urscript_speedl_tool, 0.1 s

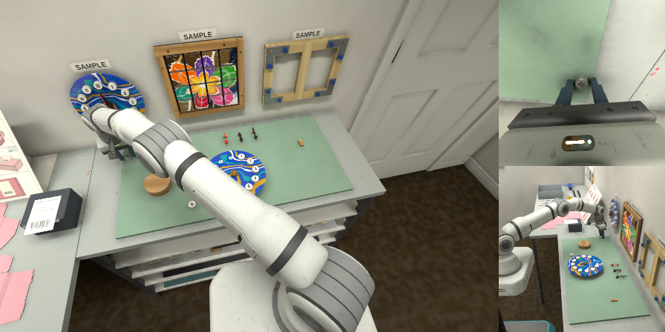R -463 720 588, -7 98 17, -91 0 -41, 34. Base. Head -7 53. Camera 748, 0 80 60, 100 0 0

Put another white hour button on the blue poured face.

speedl(in_tool([0.000, 0.000, 0.000, 0.00, 0.00, 0.00]), a=5)
rq_move(254)
set_base([0.000, 0.000, 0.00])
set_head([0.00, 0.00])
